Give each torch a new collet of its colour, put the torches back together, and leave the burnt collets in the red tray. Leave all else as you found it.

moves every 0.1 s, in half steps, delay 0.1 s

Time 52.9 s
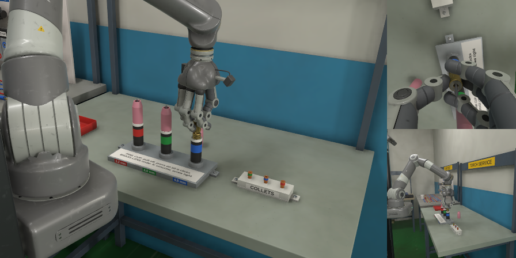C525 R508605495500600500453500412015t500487674i530498671m500524679r470498671e428492458

R495498497500388500500t500521490i500503502m500473491r500503502
R495498497502388499500t500519491m500474491
R496498495503386500500t500518491i500503501m500475491r500503501
R496500495501386502500t500517492i500502501
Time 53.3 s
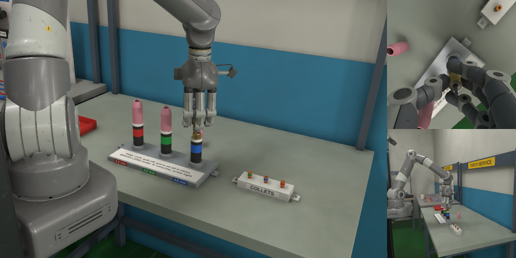C525 R507605495500600500536500407015t500486674i530501673m500524679r470501673e437485448

R498500494500388500500t500516493i500503501m500477492r500502501
R499498496502390499500t500515493r500502501
R501500494503392500500
R501500494501394502500
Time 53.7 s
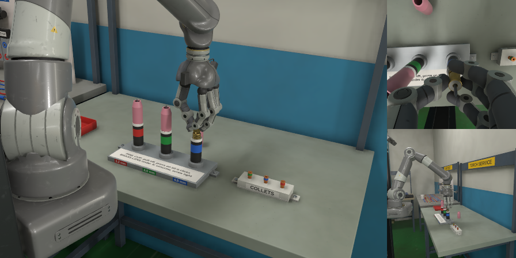C525 R506605494500600500593500464015t500485675i530504673m500524679r470503674e443482440

R502500496500394500500
R502500496500396500500
R503498498501396502500t500517493i500499500m500476492r500499500
R503500498501396502500
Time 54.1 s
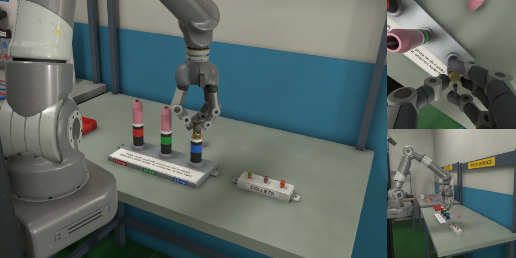C525 R506605493500600500591500542015t500485675i530504673m500524679r470504674e447481436

R503500498500396500500
R504500499500398500500
R504500499500398500500t500514494i500501501m500481494r500502501
R506500501500400500500t500512495i500502501m500482494
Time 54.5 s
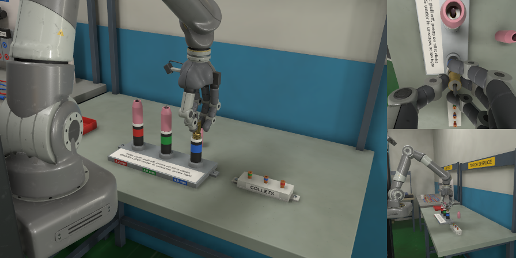C525 R507605492500600500535500594015t500485675i530503674m500524679r470503674e450480433

R504500502500402500500t500511496i500503501r500503501e506502501
R504500502498402501500t500510496m500480493
R502500503498402501500t500509496i500502501r500502501
R502500503500402500500
